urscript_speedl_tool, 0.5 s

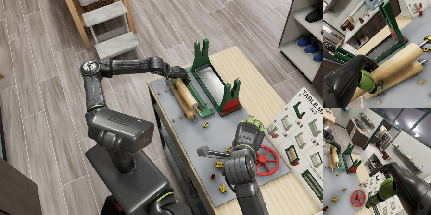R 163 836 430, 12 94 32, 35 -34 87, 96, tips 15 -12 123, 21 106 124, 4 106 125, -13 107 122, -28 104 102. L -29 1175 925, 0 100 0, -92 0 -39, 37, tips 17 -20 124, 21 -72 125, 4 -71 126, -12 -72 121, -27 -69 109. Base. Camera 1310, -9 82 56, 99 11 0

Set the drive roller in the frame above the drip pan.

speedl(in_tool([0.001, -0.001, -0.001, 0.00, 0.00, 0.00]), a=5) # right
rq_move(0) # right
set_thumb([0.000, 0.000, 0.000]) # right
set_index([0.000, 0.000, 0.000]) # right
set_middle([0.000, 0.000, 0.000]) # right
set_ring([0.000, 0.000, 0.000]) # right
set_little([0.000, 0.000, 0.000]) # right
speedl(in_tool([0.011, -0.174, -0.166, 0.00, 0.01, 0.00]), a=5) # left
rq_move(198) # left
set_thumb([0.000, 0.000, 0.000]) # left
set_index([0.000, 0.000, 0.000]) # left
set_middle([0.000, 0.000, 0.000]) # left
set_ring([0.000, 0.000, 0.000]) # left
set_little([0.000, 0.000, 0.000]) # left
set_base([0.000, 0.000, 0.000])
